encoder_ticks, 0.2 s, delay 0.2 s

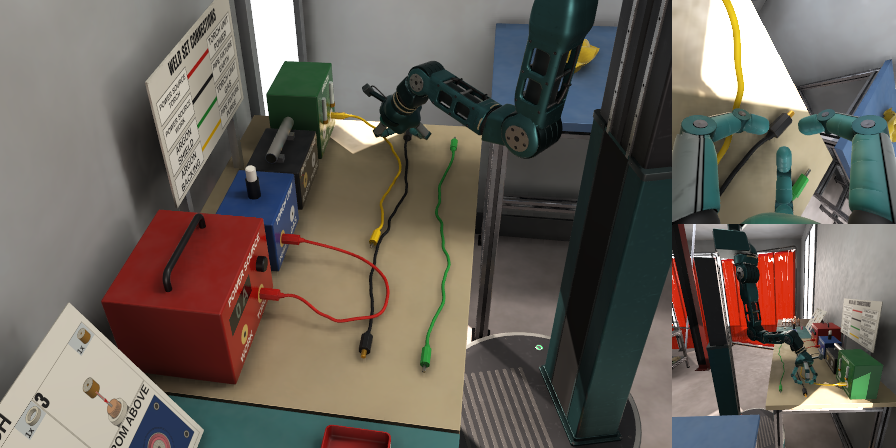R joints 54 -1 102 8 -63 98, 274 -377 41, -19 -65 -74, -93 -11 34, 37, tips 0 -27 137, 23 13 136, -23 13 136. Torso joints 789. Base. Camera 543 1099 943, -5 -78 -62, -99 10 -5
2660,2034,3208,2134,1331,3166,37,0,-27,137,23,13,136,-23,13,136,789,0,0,2048

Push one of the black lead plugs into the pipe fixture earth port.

2672,2039,3188,2142,1345,3156,37,0,-27,137,23,13,136,-23,13,136,789,0,0,2048
